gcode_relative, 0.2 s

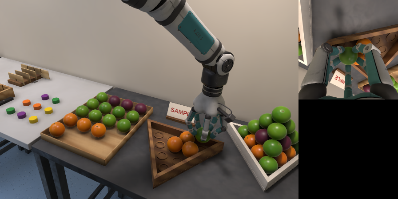R 740 -127 941, 0 0 -100, -31 95 0, 45, tips 0 -30 146, 29 -9 147, 18 25 146, -18 24 146, -29 -10 146. Base. Camera 194 -467 1404, 57 66 -49, 77 -64 4

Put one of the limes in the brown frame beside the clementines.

G91 G1 X-0.5 Y0.0 Z-1.8 A0.0 B0.0 C0.0 S30.2
